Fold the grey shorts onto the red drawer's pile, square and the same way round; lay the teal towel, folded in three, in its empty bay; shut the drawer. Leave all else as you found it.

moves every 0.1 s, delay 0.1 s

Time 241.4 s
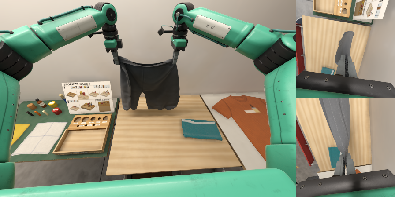C545 R540567391501600500496500600006e606531327 L458567387500600500496500600004e398530318

L499499498
hold
hold
hold
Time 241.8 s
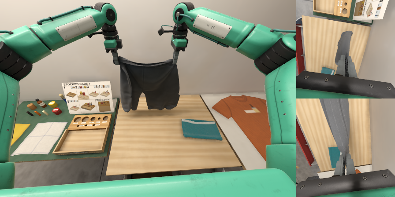C545 R540567391500600500496500600006e606531327 L458568387500600500496500600004e398531318

hold
hold
hold
hold
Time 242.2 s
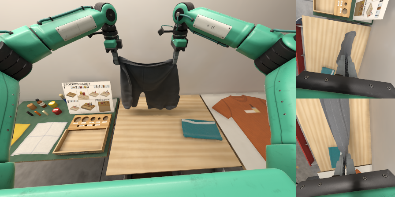C545 R540567391500600500496500600006e606531327 L458568387500600500496500600004e398531318

hold
hold
hold
hold
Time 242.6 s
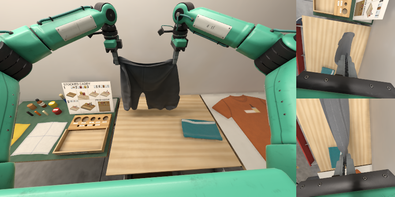C545 R540567391500600500496500600006e606531327 L458568387500600500496500600004e398531318

hold
hold
hold
hold
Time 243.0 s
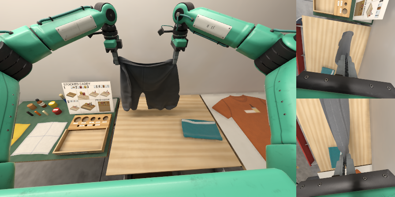C545 R540567391500600500496500600006e606531327 L458568387500600500496500600004e398531318

hold
hold
hold
hold
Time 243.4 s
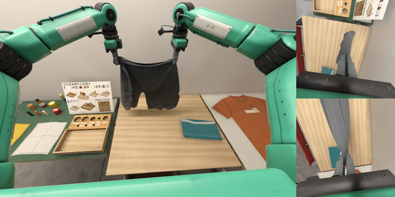C545 R540567391500600500496500600006e606531327 L458568387500600500496500600004e398531318

hold
hold
hold
hold
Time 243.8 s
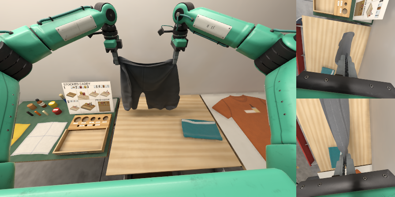C545 R540567391500600500496500600006e606531327 L458568387500600500496500600004e398531318

hold
hold
hold
hold
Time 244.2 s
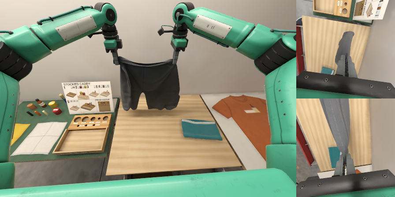C545 R540567391500600500496500600006e606531327 L458568387500600500496500600004e398531318

hold
hold
hold
hold
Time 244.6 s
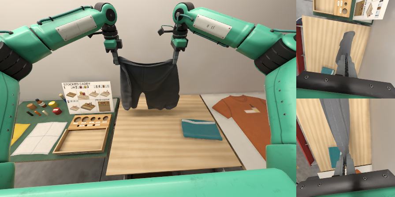C545 R540567391500600500496500600006e606531327 L458568387500600500496500600004e398531318

hold
hold
hold
hold
